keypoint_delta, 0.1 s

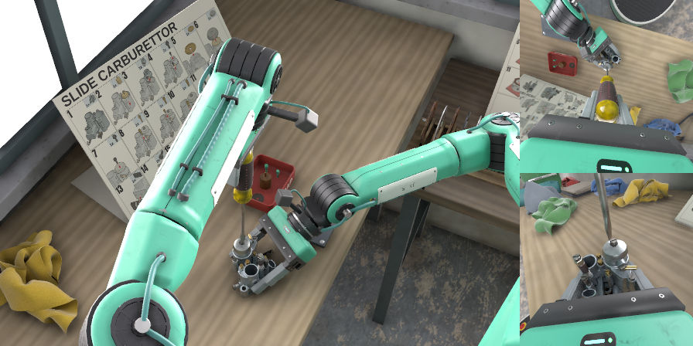R -30 1034 648, -77 47 -44, -49 0 87, 75. L -40 767 664, -9 99 4, -41 -1 -91, 31. Base. Camera 1053, -1 76 65, 100 1 0

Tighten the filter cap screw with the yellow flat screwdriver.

R500500500495503509505500492 L501500506520500514476500461 B500500500
